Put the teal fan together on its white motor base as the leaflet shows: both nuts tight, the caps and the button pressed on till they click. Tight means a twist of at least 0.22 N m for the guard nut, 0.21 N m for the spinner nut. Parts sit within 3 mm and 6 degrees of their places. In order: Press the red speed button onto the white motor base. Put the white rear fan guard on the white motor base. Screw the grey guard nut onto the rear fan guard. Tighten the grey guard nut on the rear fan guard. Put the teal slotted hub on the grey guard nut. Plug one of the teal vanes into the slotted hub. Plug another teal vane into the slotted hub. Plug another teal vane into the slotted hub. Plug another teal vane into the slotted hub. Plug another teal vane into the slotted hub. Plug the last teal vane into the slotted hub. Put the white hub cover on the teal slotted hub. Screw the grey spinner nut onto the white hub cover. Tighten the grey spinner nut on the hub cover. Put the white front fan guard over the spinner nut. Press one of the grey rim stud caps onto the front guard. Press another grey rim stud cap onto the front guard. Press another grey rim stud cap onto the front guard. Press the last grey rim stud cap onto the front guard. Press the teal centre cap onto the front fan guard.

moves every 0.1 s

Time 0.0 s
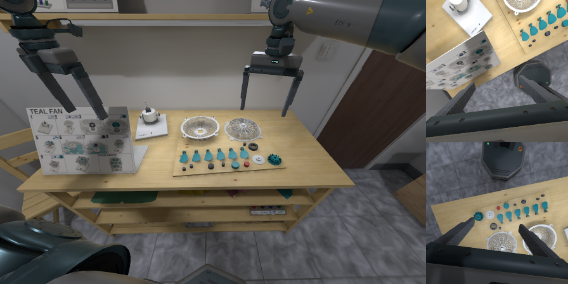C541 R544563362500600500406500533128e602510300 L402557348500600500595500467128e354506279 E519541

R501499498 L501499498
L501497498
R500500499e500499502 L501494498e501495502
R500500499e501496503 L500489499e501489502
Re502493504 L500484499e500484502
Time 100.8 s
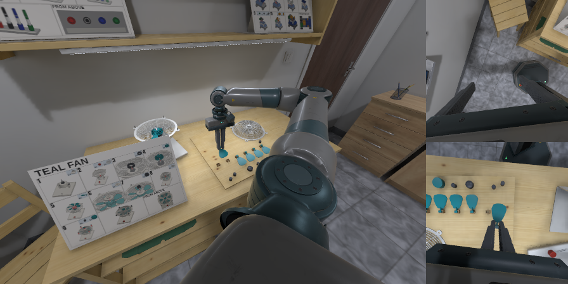C540 R510625386504600491407500464011e587555371 L358557164500600500556500583128e412506100 E444540

R433457515499529499500e437489532 Le500500500
R433457515499529499500e436486528
R433457516500529499500e435483524
R431460516500529499500e434482520
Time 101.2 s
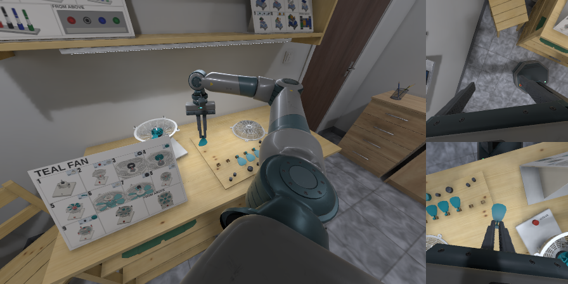C540 R485610392502599488400503501011e566551381 L359557164500600500556500583128e412506100 E444540

R429464517499529499500e432481516
R427472518499529500500
R424479518499529500500
R422489518500529500500
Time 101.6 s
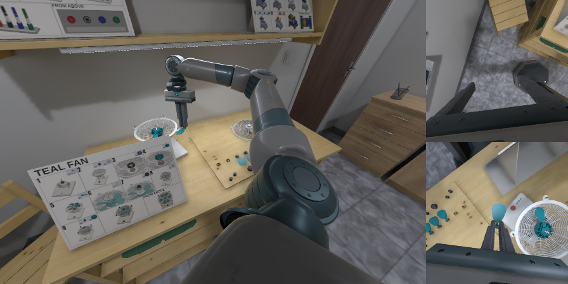C540 R464600398500599486405504530011e543545386 L359557164500600500556500583128e412506100 E444540

R421495519500529500500
R421499520500530500500
R422501520500529501500
R428507518500525501500
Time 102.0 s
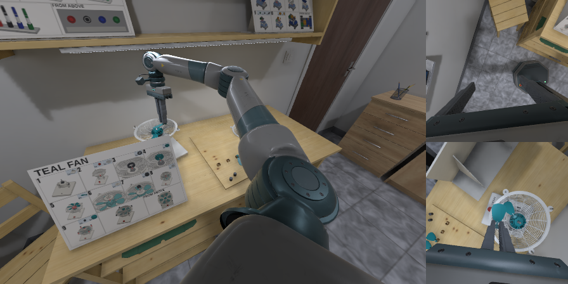C540 R435598405496599484423507564011e517542385 L359557164500600500556500583128e413506100 E444540

R437514516500520501500
R454523512501513501500
R471529508e465510492
R486528505501502501500
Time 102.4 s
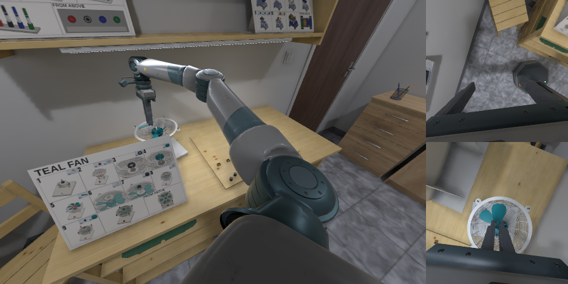C540 R417604409493599485436507577011e498545381 L359557164500600500556500583128e413506100 E444540

R495524503
R499516501
R501511500
R501506500
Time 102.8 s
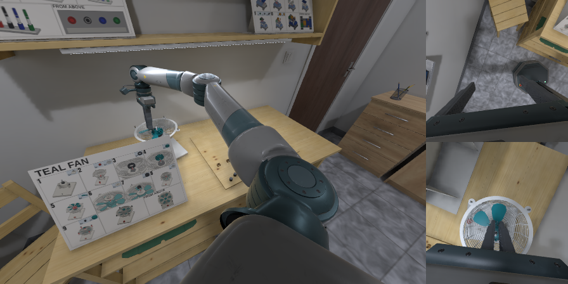C540 R415611410492599485436506577011e496548381 L359557164500600500556500583128e413506100 E444540

hold
hold
hold
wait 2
R501501501502504500500
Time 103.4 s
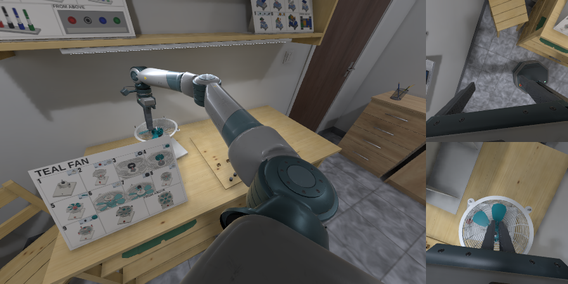C540 R415612410492599486436506577011e496548381 L359557164500600500556500583128e413506100 E444540

R501503502503508500500
R501505501503507501500
R502507500
R502507500
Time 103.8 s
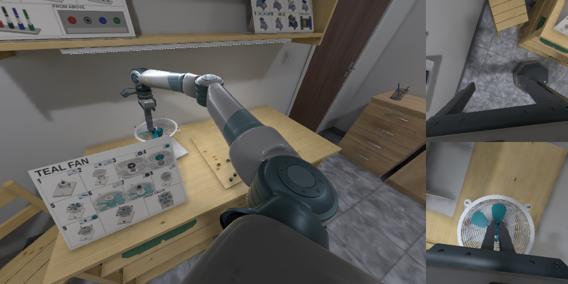C540 R415614411491599489442503581011e498549382 L359557164500600500556500583128e413506100 E444540

R501507500500501500500
R501506500
R501506499
R502504500
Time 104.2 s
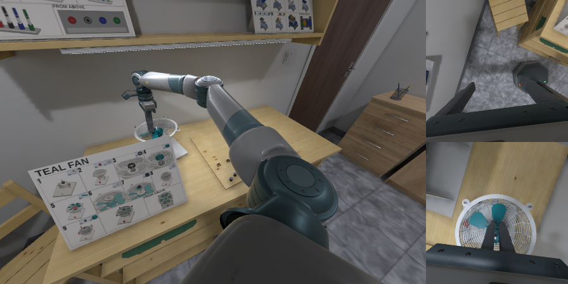C540 R415616411491599489442504582011e499550382 L359557164500600500556500583128e413506100 E444540

R502503500
hold
hold
hold
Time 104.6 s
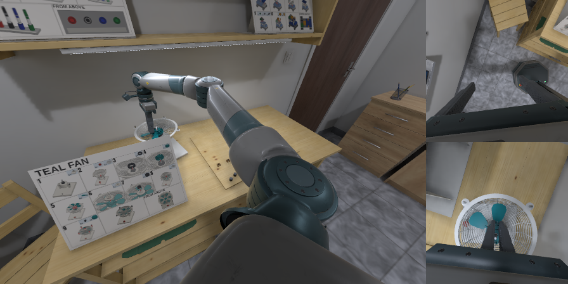C540 R415617411491599489442504582011e499550382 L359557164500600500556500583128e413506100 E444540

R501499500500500500510
R501499499500500500508
hold
hold
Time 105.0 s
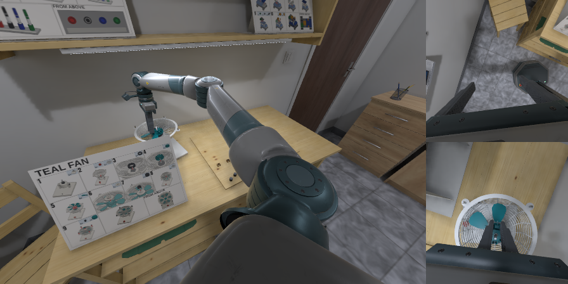C540 R415617411491599489442504582019e499550382 L359557164500600500556500583128e413506100 E444540

R501498500
R501493500
R501485500
R504474499
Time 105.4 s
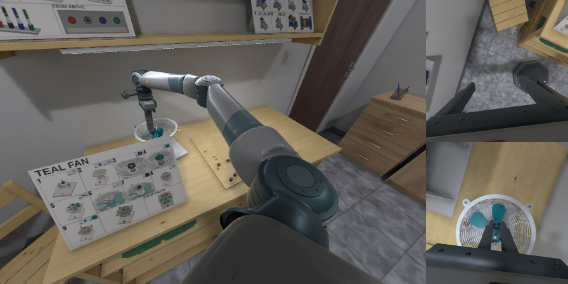C540 R415614411491599489442504582019e499549382 L359557164500600500556500583128e413506100 E444540

R509465498500499500500
R525463495500495500500
R542467492500490500500
R561481489500484499500
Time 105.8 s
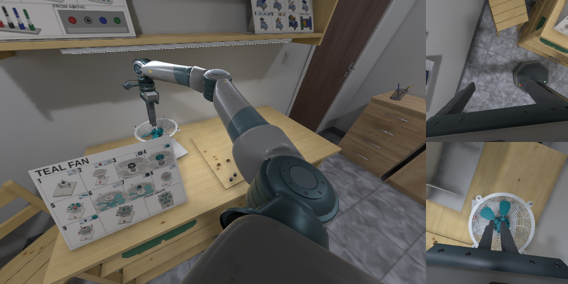C540 R424603409491599489437503577019e506544384 L359557164500600500556500583128e413506100 E444540

R574494487500480499500
R582505486499477498500
R585509486499475498500e575507504
R585512485499475498500e573509500
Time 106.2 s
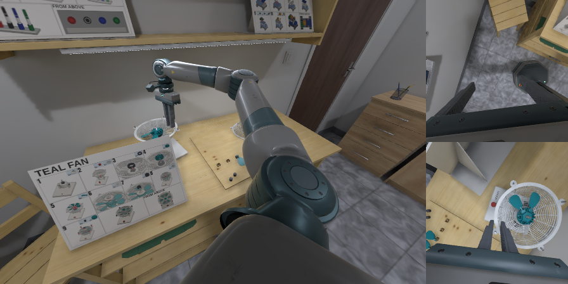C540 R446604405495599488421503562019e530546387 L359557164500600500556500583128e412506100 E444540

R585515484499474498500e574508495
R584518484499474498500
R584521485499474498500
R583523485499475498500
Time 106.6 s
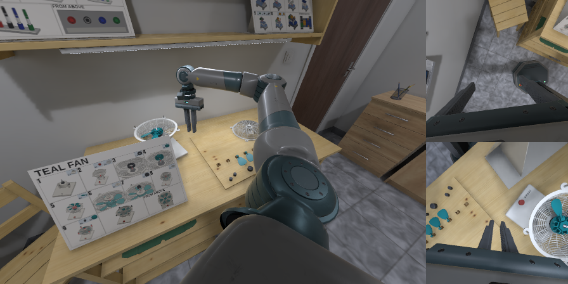C540 R473609401500599488407504536019e555549384 L359557164500600500556500583128e412506100 E444540

R583524486499475498500
R582524486499475498500
R582523486500475498500
R581523486500475499500
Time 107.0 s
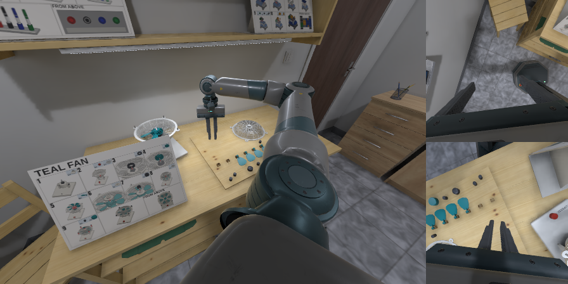C540 R501617396505599489400506508019e578553376 L359557164500600500556500583128e412506100 E444540

R580523485500475499500
R575522487500475499500
R567521488501475499500e548506464 Le499499501
R554521491501475499500e536506470
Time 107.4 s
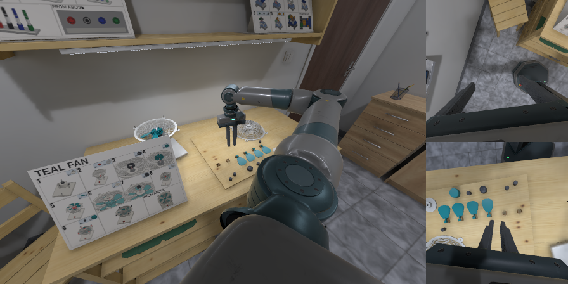C540 R528626392509599492403507475019e598555364 L358557164500600500556500583128e412506100 E444540

R540522493501476499500
R524521496500479499500
R513519498500483499500
R504513499500489499500
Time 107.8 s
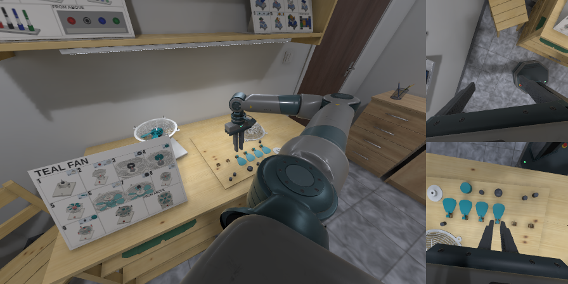C540 R536633391511599495412508453019e605556358 L358557164500600500556500583128e412506100 E444540

R502508500
R500504499
hold
hold
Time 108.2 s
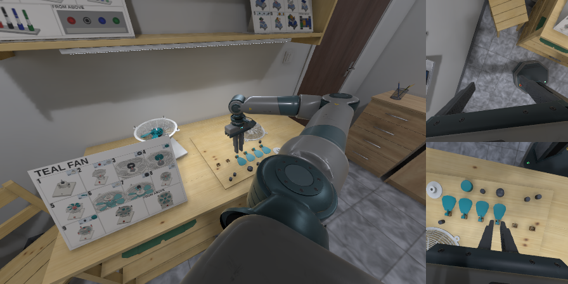C540 R536635391512599495413508451019e604556358 L358557164500600500556500583128e412506100 E444540

hold
R501505499499500503500
R502511499498501506500
R502518499497501507500
R502521499
